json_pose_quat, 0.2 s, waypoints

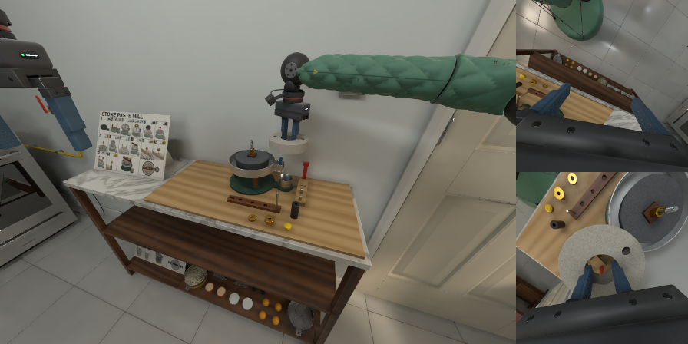R 748 -66 236, 0 0 -100, 71 71 0, 32. L 376 347 354, 0 0 -100, 0 100 0, 110. Camera 150 8 446, 86 5 -51, 6 -100 0
{"right": {"position": [0.748, -0.066, 0.236], "rotation": [0.000, -0.382, -0.924, 0.000], "gripper": 0.032}, "left": {"position": [0.376, 0.347, 0.354], "rotation": [0.001, 0.000, -1.000, 0.000], "gripper": 0.110}}

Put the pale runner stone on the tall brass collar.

{"right": {"position": [0.761, -0.026, 0.254], "rotation": [-0.001, -0.382, -0.924, -0.002], "gripper": 0.045}, "left": {"rotation": [0.000, 0.000, -1.000, 0.000]}}
